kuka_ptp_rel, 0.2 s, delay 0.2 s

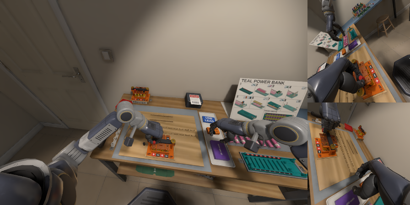R joints 89 73 -81 120 86 -69 -11, 392 -262 1006, 0 0 -100, 79 62 0, 31, tips 14 24 124, 24 70 126, 7 69 125, -10 40 66, -21 39 59. L joints 43 47 -72 115 70 -87 -26, 354 37 958, 0 0 -100, -9 100 0, 2, tips 18 -34 124, 18 -56 126, 6 -45 62, -10 -43 56, -22 -42 51. Torso joints 598. Base. Camera 114 10 1464, 72 9 -69, 13 -99 0

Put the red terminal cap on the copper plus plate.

L: PTP_REL {A1 0.53, A2 -0.48, A3 -0.46, A4 -0.33, A5 -0.30, A6 0.23, A7 -0.81}
L: GRIP(0.0)
